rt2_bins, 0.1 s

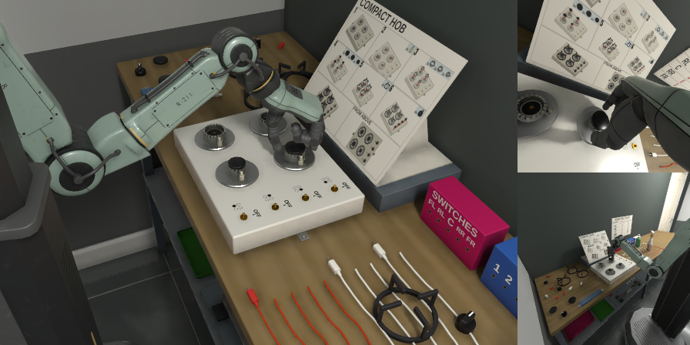R 232 -530 903, 1 -1 -100, -8 -100 1, 36, tips 19 18 148, 19 94 150, 8 53 89, -13 48 79. Base. Camera -621 -313 1559, 76 -12 -64, -15 -99 1

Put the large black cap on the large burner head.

0 128 128 129 128 128 128 164 128 125 128 128 131 128 128 128 128 128 128 128 128 128 128
